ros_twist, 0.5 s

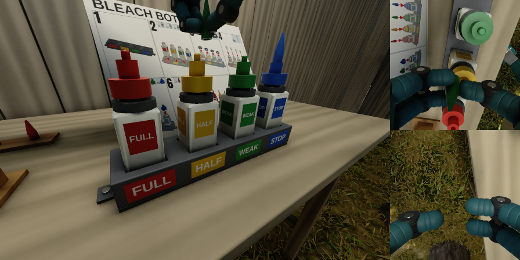R 359 -319 175, 1 1 -100, 94 34 1, 20, tips 0 -19 129, 12 18 131, -12 18 131. L 406 -17 185, -3 0 -100, -80 -60 2, 3, tips 0 11 129, 12 -8 130, -12 -9 130. Base. Head 0 25. Camera 189 0 147, 91 0 -42, 0 -100 0

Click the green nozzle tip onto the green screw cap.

right_twist: {linear: {x: 0.000, y: 0.000, z: 0.000}, angular: {x: 0.00, y: 0.00, z: 0.00}}
right_gripper: {position: 0.020}
right_thumb: {thumb_x: 0.000, thumb_y: 0.000, thumb_z: 0.000}
right_index: {index_x: 0.000, index_y: 0.000, index_z: 0.000}
right_middle: {middle_x: 0.000, middle_y: 0.000, middle_z: 0.000}
left_twist: {linear: {x: 0.014, y: -0.099, z: -0.013}, angular: {x: 0.01, y: 0.01, z: 0.00}}
left_gripper: {position: 0.000}
left_thumb: {thumb_x: 0.000, thumb_y: 0.000, thumb_z: 0.000}
left_index: {index_x: 0.000, index_y: 0.000, index_z: 0.000}
left_middle: {middle_x: 0.000, middle_y: 0.000, middle_z: 0.000}
cmd_vel: {linear: {x: 0.000, y: 0.000}, angular: {z: 0.000}}
head: {pan: 0.00, tilt: 0.00}
